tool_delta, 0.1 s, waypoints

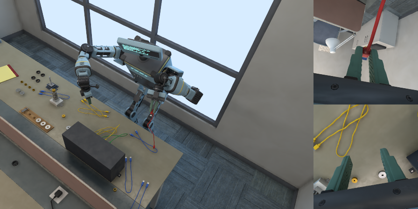R -362 1348 1257, 6 100 5, 50 1 -87, 50. L 104 1057 941, -18 61 -77, 97 0 -23, 13. Base. Camera 1568, 9 72 68, 99 -12 0

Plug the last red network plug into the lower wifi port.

R508527495497517515500 L441454429525497520487 B500500500
